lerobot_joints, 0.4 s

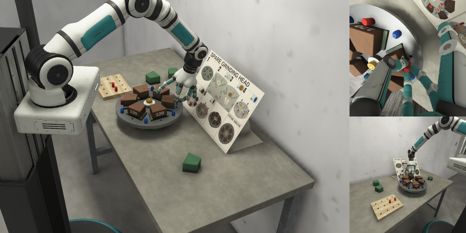R joints -42 59 78 14 56 106, 457 419 126, -29 0 -96, 28 -96 -9, 10, tips 0 -12 146, 90 -29 145, 7 10 146, -8 11 146, -89 -29 145. Torso joints 822. Base. Camera 489 -1056 1082, -3 81 -58, 100 5 2
{"j1.pos": -41.6, "j2.pos": 58.9, "j3.pos": 78.1, "j4.pos": 13.6, "j5.pos": 56.5, "j6.pos": 105.6, "grip.pos": 6, "thumb_x.pos": 0.0, "thumb_y.pos": -12.4, "thumb_z.pos": 146.0, "index_x.pos": 90.5, "index_y.pos": -29.4, "index_z.pos": 144.8, "middle_x.pos": 7.1, "middle_y.pos": 10.3, "middle_z.pos": 146.5, "ring_x.pos": -8.0, "ring_y.pos": 11.1, "ring_z.pos": 146.1, "little_x.pos": -89.1, "little_y.pos": -29.1, "little_z.pos": 145.5, "t1.pos": 822.0, "forward.pos": 0.0, "left.pos": 0.0, "turn_left.pos": 0.0}

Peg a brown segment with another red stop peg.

{"j1.pos": -41.6, "j2.pos": 59.6, "j3.pos": 77.7, "j4.pos": 13.7, "j5.pos": 56.3, "j6.pos": 105.6, "grip.pos": 0, "thumb_x.pos": 0.0, "thumb_y.pos": -4.5, "thumb_z.pos": 141.8, "index_x.pos": 91.0, "index_y.pos": -29.7, "index_z.pos": 144.5, "middle_x.pos": 3.2, "middle_y.pos": 4.4, "middle_z.pos": 142.5, "ring_x.pos": -3.2, "ring_y.pos": 5.1, "ring_z.pos": 142.1, "little_x.pos": -89.0, "little_y.pos": -29.0, "little_z.pos": 145.6, "t1.pos": 822.0, "forward.pos": 0.0, "left.pos": 0.0, "turn_left.pos": 0.0}
